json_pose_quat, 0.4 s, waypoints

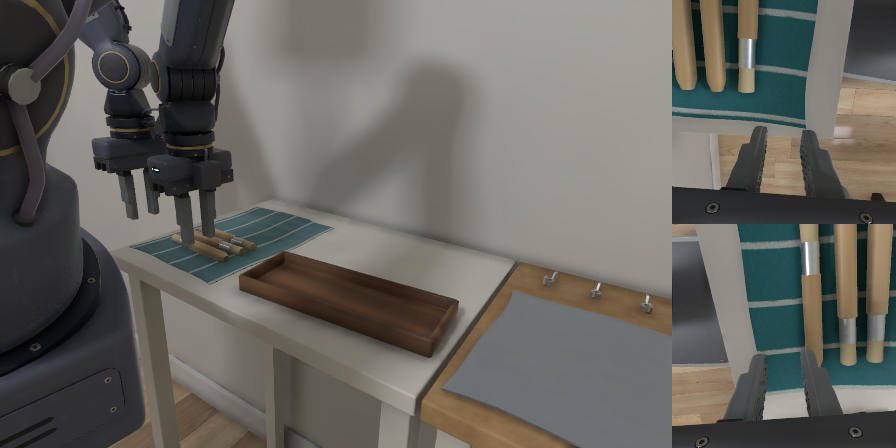R 361 81 56, 0 0 -100, 100 7 0, 26. L 342 217 66, 0 0 -100, -100 -8 0, 26. Camera 43 -472 296, 71 62 -34, 66 -75 3
{"right": {"position": [0.361, 0.081, 0.056], "rotation": [0.001, 0.680, 0.733, 0.002], "gripper": 0.026}, "left": {"position": [0.342, 0.217, 0.066], "rotation": [0.003, 0.734, -0.679, 0.000], "gripper": 0.026}}

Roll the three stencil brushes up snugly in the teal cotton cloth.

{"right": {"position": [0.349, 0.056, 0.063], "rotation": [0.000, 0.680, 0.733, 0.001]}, "left": {"position": [0.338, 0.195, 0.063], "rotation": [0.002, 0.734, -0.679, 0.000]}}
